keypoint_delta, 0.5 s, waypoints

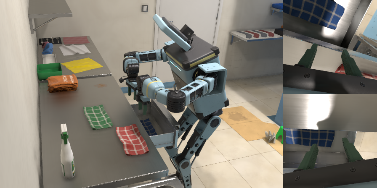R -31 928 1749, 0 100 1, -57 -1 82, 58. L 38 924 1549, 0 100 -1, 41 -1 -91, 58. Base. Camera 1887, 2 46 89, 100 -3 0

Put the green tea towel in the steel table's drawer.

R434475466527498531475500469 L436478475533501530465499472
